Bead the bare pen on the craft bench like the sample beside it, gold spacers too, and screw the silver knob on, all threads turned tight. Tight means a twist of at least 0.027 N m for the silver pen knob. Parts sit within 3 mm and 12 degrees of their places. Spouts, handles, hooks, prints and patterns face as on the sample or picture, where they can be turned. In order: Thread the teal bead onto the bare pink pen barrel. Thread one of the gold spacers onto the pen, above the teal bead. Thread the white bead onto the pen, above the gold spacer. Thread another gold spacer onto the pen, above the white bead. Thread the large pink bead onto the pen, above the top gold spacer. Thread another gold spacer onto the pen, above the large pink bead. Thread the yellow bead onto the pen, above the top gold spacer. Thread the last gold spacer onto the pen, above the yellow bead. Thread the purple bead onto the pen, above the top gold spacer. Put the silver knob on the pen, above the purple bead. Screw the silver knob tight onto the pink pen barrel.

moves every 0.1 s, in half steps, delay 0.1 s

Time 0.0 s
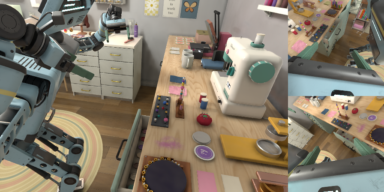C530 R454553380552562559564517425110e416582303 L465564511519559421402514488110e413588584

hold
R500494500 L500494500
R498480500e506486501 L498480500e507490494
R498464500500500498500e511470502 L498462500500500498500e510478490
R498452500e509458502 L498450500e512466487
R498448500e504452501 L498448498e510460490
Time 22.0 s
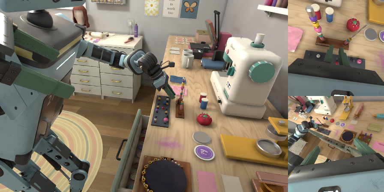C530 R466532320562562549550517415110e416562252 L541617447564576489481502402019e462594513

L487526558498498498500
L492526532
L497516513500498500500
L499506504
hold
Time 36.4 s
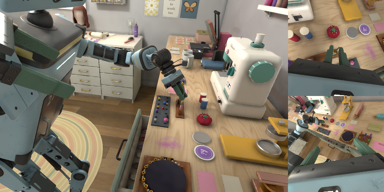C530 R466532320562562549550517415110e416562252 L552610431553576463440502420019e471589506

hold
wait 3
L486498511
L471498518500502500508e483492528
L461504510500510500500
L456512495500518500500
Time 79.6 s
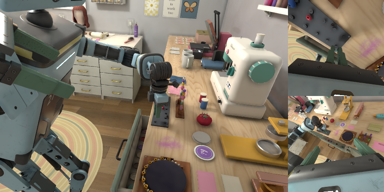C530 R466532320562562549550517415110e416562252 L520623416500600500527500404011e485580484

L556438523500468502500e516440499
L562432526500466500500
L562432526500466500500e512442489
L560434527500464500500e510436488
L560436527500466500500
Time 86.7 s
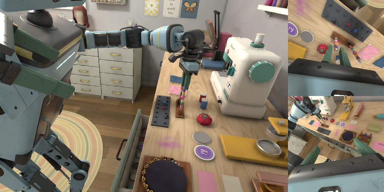C530 R466532320562562549550517415110e416562252 L550596433499600499476501597023e490553480

L500502500500394502500
L500500500500394500500
L500498500500394500500
L500500502500394502500
L500500500500394502500
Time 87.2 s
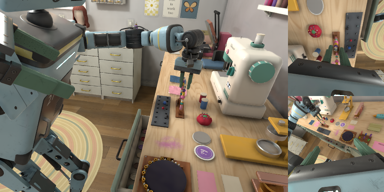C530 R466532320562562549550517415110e416562252 L550596434500600498405500532023e490554480

L500500500500392500500
L500500500500392500500
L500500500500394502500
L498500498500394502500
L500500498500392500500
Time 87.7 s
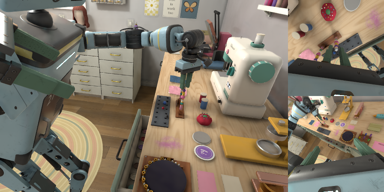C530 R466532320562562549550517415110e416562252 L550596434500600499423499436023e490554480

L500500500500394500500
L500500500500394502500
L500500500500394502500
L500500500500394500500
L500500500500394500500
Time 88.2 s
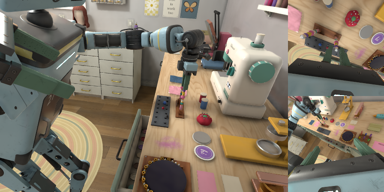C530 R466532320562562549550517415110e416562252 L550596433500600499513499401023e490555480

L500500500500394502500
L500500500500394502500
L500500500500394500500
L500500500500394500500
L500500502498392502500
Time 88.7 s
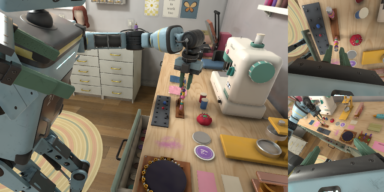C530 R466532320562562549550517415110e416562252 L550596433500600500591500458023e490556479

L502500500498394502500
L500500500500396502500
L500500500500408502500
L500500500500428500500
L500500500500458500500
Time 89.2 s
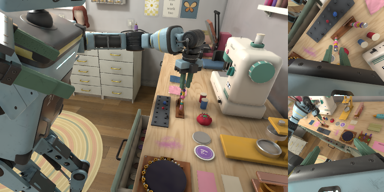C530 R466532320562562549550517415110e416562252 L550596434499600499588502548023e490557479

hold
hold
L500500500500500500496
hold
hold
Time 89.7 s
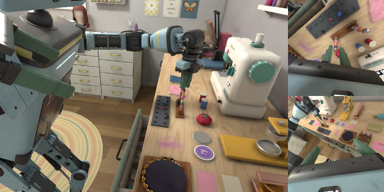C530 R466532320562562549550517415110e416562252 L550596434499600499581501558019e490557479

L500500500500502500496
hold
L500500500500500500496
hold
L500500500500500500497
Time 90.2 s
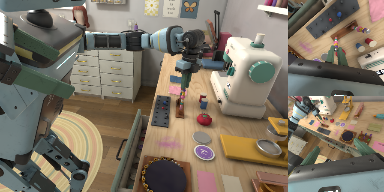C530 R466532320562562549550517415110e416562252 L550596434499600499582501558012e490557479

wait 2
L500500500500504500500
L500500500500528500500
L500500500500558500500
L500500498500584498500
L500500498500598498500
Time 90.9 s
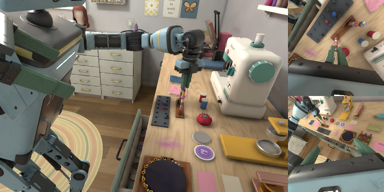C530 R466532320562562549550517415110e416562252 L550596433499600499595501531012e490557479

L500500500500604498500
L500500500500608500500
L500500500502608498500
L500500500500608498500
L498500502500608498500
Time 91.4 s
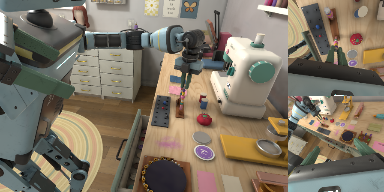C530 R466532320562562549550517415110e416562252 L550596433500600499578500437012e490556479

L500500502500608498500
L500500500500606500500
L500500500500606500500
L500500500500608498500
L500500500500608498500
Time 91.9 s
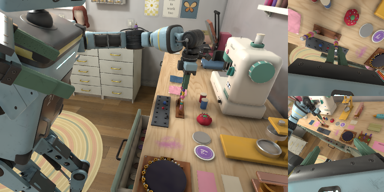C530 R466532320562562549550517415110e416562252 L550596433500600499488499401012e490555480

L500500500500606498500
L500500500500606498500
L500500500500606498500
L500500500500606498500
L500500500500608498500
